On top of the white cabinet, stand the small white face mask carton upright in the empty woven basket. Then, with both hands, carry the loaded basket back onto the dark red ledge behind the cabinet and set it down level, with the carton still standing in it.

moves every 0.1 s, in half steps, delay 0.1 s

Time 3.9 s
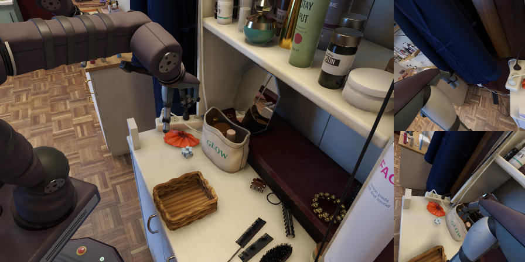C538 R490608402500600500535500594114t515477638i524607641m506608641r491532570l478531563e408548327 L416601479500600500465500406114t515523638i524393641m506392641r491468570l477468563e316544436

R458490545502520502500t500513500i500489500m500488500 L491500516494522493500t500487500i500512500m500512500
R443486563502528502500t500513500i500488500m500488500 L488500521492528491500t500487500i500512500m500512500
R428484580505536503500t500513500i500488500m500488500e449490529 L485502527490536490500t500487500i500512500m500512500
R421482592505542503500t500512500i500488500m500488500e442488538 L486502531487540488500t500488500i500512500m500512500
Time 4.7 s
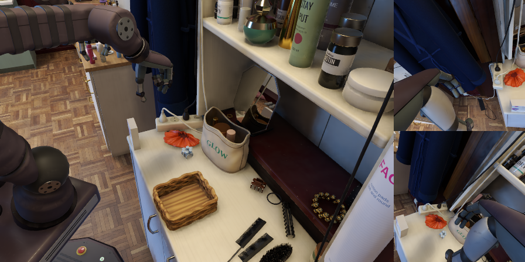C538 R471603426498600503566499575055t515508640i524577641m506577640r491532570l478531563e393545336 L414602486508599488434496425051t515491640i524425641m506425641r491468570l477468563e307546439

R426484587505538505500t499497500i500497501r500500501l500500501 L491502528490538490500t500496500i500505500m500505500e460578612
R429484582505538503500t499493501i500500501l500499501 L491500526490536490500t500494500i500503500m500503500e462610636
R434484577505536503500t501519497i499489497m500491497r500500498l500500498 L489498527490536490500t500501500i500504499m500503499r500500499l500500499e472636642
R437486572505534503500t500501500i501500500m501500500r501500500l500500499e465502558 L489498525490534490500t501484497i499511497m500511496r500499497l500500497e489654637
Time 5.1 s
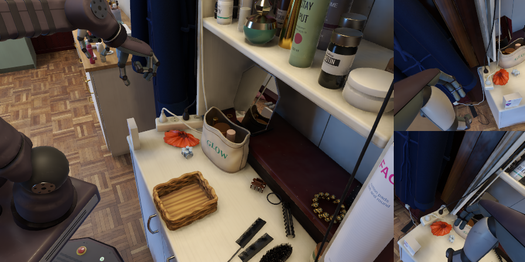C538 R457600442496600506582499557049t515509640i523573641m506574640r491532570l478532563e383544348 L413602491510597480418497443036t515485640i524433641m506433641r491468570l477468563e300559457

R445486562505528503500i501503501m500502501r500500501e482498544 L492498522492530489500t500496499i500502499m500502499r500499500l501500500e510656620
R457490548503522504500m500505502l500500501e496496529 L495498517494522493500t501482496i499506498m500507498r500499498l500500499e523634591
R471492530502514502500l500500501e506496517 L496498511495514495500t499506502i501494502m500494503r500500502l500500502e526598560
Lt499507502e520552531
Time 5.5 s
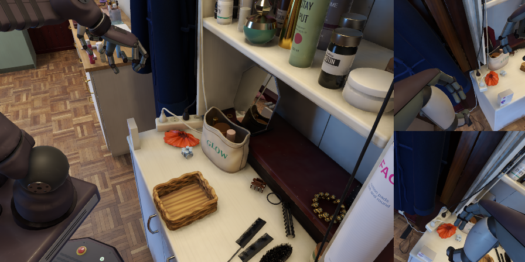C538 R446598455496600509592500540047t515511640i524573641m506573640r491532570l478532562e378544357 L411602496512595473408500461016t516471637i523441639m506440638r491467568l478468561e301589481

hold
Li500498500
hold
R500500498
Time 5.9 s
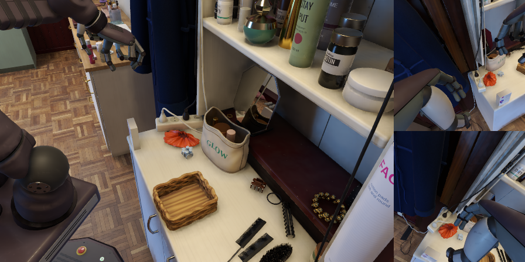C538 R445598456496599510593500538048t515510640i524573641m506573641r491532570l478532563e379544357 L411602496512595471407500462032t515481640i524435641m506434641r491467570l478468563e302591482

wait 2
R501498496 L501498496
hold
L501498496
R499498496 L501498496
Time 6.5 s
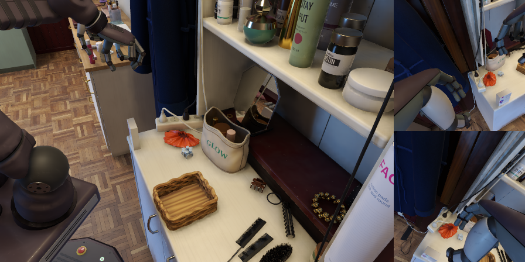C538 R445598456496599510593500538048t515510640i524573641m506573641r491532570l478532563e379544357 L411602496512595471407500462032t515481640i524434640m506434641r491467570l478468563e302591482

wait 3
R502504498 L500502498
R502512498e502514502 L500512498e500514500
R500526498e502528502 L500526498e500528500
R499540496e502544500 L500540498e502542500
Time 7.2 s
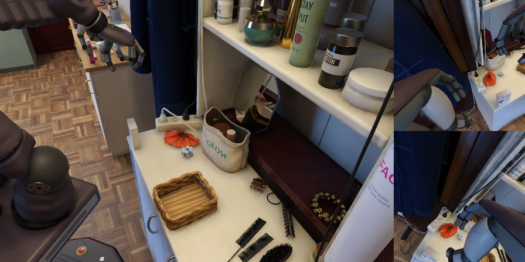C538 R445599456496599510593500538048t515510640i524573641m506573641r491532570l478532563e379544357 L411603496512595471407500462032t515481640i524434640m506434641r491467570l478468563e302591482

R499550496e500550502 L500550498e500550500
R499560496e498552502 L499560496e498558502
R500558498e498552502 L499558496e498556502
R500556498e498550502 L502556498e498556502
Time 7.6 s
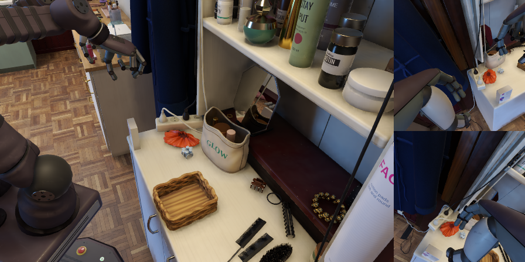C538 R445609455496599510593500538048t515510640i524573641m506573641r491532570l478532563e379555357 L411613496512595471407500462032t515481640i524434640m506434641r491467570l478468563e302603482

R502550498e500550502 L502548498e500550500
R502548498e500550502 L502548498e500550500
R502548498e500550502 L499548496e500550500
R500548498e502550502 L499548496e500550500
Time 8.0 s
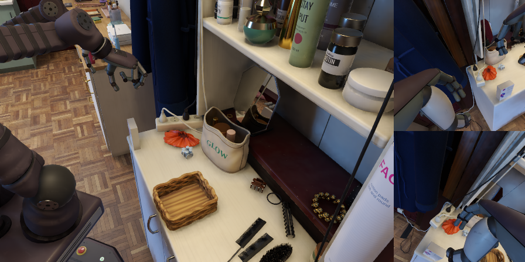C538 R445617455496599510593500538048t515510640i524573641m506573641r491532570l478532563e378561357 L411621496512595471407500462032t515481640i524434640m506434641r491467570l478468563e302609482

R500548498e502550502 L500548498e500552500
R500550498e502550502 L500548498e502552500
R500550498e500550502 L502550498e502552500
R499550496e500550502 L502548498e502550500
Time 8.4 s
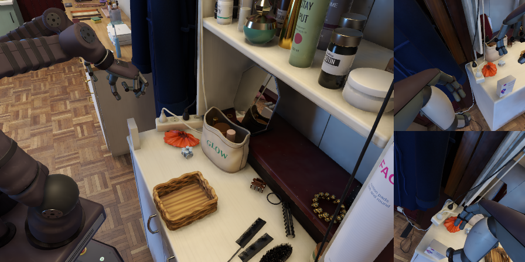C538 R445626456496599510593500538048t515510640i524573641m506573641r491532570l478532563e379570357 L411630496512595471407500462032t515481640i524434640m506434641r491467570l478468563e302618482

R499546496e500550500 L500546498e502550500
R501546496e500550502 L500546498e500550500
R502548498e500550502 L500548498e500550500
R502550498e500550502 L500550498e500550500
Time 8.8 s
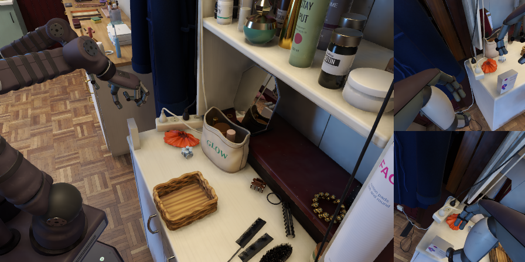C538 R445635455496599510593500538048t515510640i524573641m506573641r491532570l478532563e378579357 L411639496512595471407500462032t515481640i524434640m506434641r491467570l478468563e302627482

R500548498e502550502 L500548498e502550500
R500540498e504550499 L500540498e504546499
R500528498e504540499 L502528498e506536499
Re502524502 Le504520499
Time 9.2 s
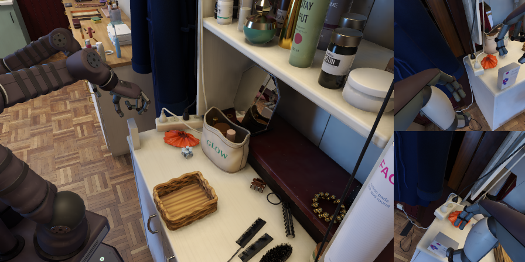C538 R445644456496599510593500538048t515510640i524573641m506573641r491532570l478532563e379590357 L411648496512595471407500462032t515481640i524434640m506434641r491467570l478468563e302638482

hold
hold
R500500498500502500500
hold
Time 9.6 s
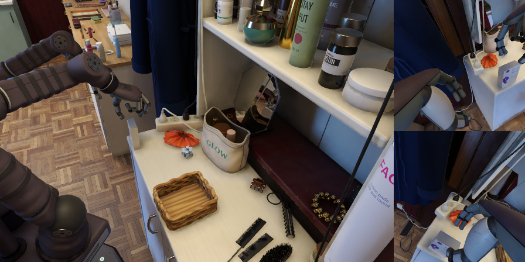C538 R445645455496599510593500538048t515510640i524573641m506573641r491532570l478532563e379591357 L411649496512595471407500462032t515481640i524434640m506434641r491467570l478468563e303638482

L500500498
hold
R502510498
R502520498
R502536498500498500500
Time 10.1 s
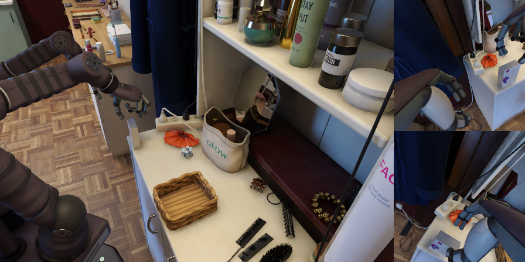C538 R445646456496599510593500537048t515510640i524573641m506573641r491532570l478532563e378591357 L411649496512595471407500462032t515481640i524434640m506434641r491467570l478468563e303638482

R502548498e508498498
R502554498
R502556498t500506500i500495500m500495500
R502546498500498500500i500494500
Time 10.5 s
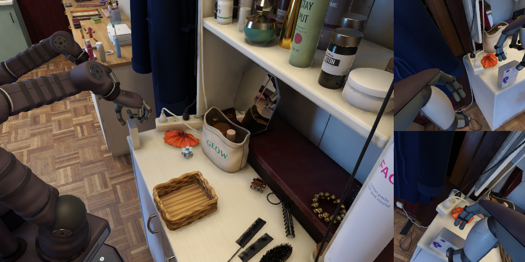C538 R445653456496599509592500538048t515510640i524573641m506573641r491532570l478532563e379591357 L411649496512595471407500462032t515481640i524434640m506434641r491467570l478468563e303638482

R500536498i500494500m500495500
R500520498t500504500i500494500m500495500
Rt500503500i500494500m500495500
Rt500504500i500494500m500495500
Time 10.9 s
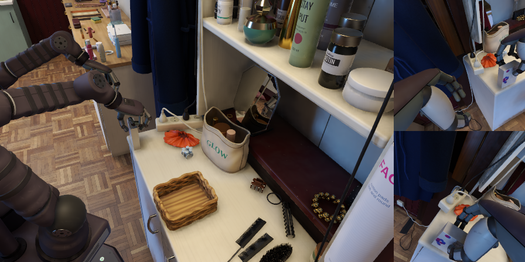C538 R445660456496600509592500539035t515516640i524566641m506567641r491532570l478532563e378591359 L411649496512595471407500462032t515481640i524434640m506434641r491467570l478468563e303638482

Rt500504500i500494500m500495500
Rt500504500i500494500m500495500
Rt500505500i500494500m500495500
Rt500499500i499499499m500495500
